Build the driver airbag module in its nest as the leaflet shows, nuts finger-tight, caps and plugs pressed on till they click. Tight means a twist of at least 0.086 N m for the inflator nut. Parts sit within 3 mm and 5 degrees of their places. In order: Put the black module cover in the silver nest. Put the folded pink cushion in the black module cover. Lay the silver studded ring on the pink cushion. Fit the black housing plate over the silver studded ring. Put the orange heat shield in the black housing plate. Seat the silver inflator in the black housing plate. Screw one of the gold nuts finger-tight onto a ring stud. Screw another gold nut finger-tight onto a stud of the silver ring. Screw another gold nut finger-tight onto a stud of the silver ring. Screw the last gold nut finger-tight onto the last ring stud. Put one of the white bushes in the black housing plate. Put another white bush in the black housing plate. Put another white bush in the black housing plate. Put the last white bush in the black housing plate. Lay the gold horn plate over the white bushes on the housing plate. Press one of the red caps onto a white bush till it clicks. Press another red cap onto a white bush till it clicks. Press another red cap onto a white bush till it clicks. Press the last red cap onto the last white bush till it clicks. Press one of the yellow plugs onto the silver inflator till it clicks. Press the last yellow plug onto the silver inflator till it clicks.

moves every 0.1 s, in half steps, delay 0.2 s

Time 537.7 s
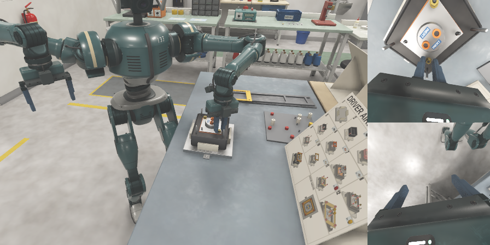C534 R393594417500600500579500562110e332547460 L534633434500600500592500540018e573568498

L500500500499378502500
L500500500499378502500
L499500502502378501500
L500500500502380501500e498490499
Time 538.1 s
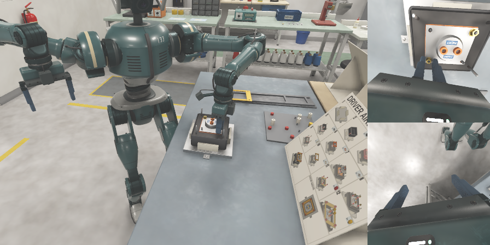C534 R392594417500600500579500562110e332547460 L534633434500600500528500596018e573567498

L500500500500378500500
L500500500499378502500
L500500500499378502500
L500500500500378500500
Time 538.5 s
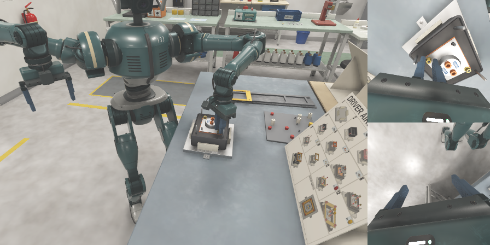C534 R392594417500600500579500562110e332547460 L534633434500600500445500583018e572565498

L500500500500380500500e498492499
L500500500500378500500
L500500500499380502500
L500500500500380503500
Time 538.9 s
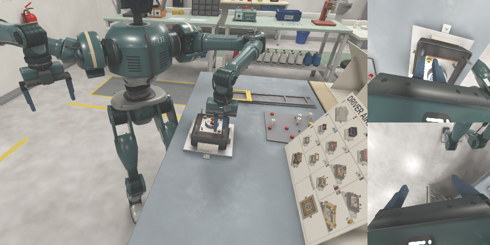C534 R392594417500600500579500562110e332547460 L534633434500600500401500511018e572565498

L500500500500378503500e498492499
L500500500502376501500
L500500500500378500500
L500500500500380500500
